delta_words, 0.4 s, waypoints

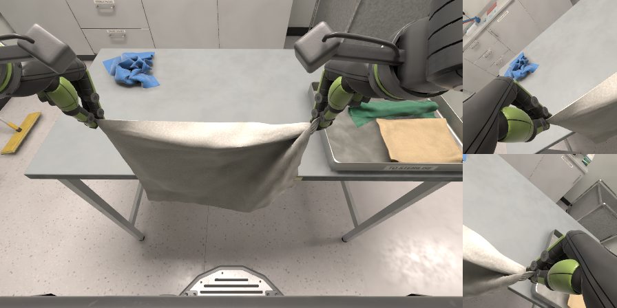R 148 261 248, -1 100 1, 0 -1 100, 0, tips 15 46 125, 27 50 126, 5 50 126, -10 43 56, -22 42 51. L -224 264 252, 0 100 1, -1 1 -100, 0, tips 15 -44 125, 24 -50 126, 6 -47 125, -10 -43 56, -22 -42 51. Base. Head 0 55. Camera 1328, 0 82 57, 100 0 0

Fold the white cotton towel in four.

R left 1 down 24 away 2 tipaway 0t503530485i492484493m500485491r500500500l500500500 L left 1 down 24 away 2t503472485i495515493m498513492r500500500l500500500 B500500500
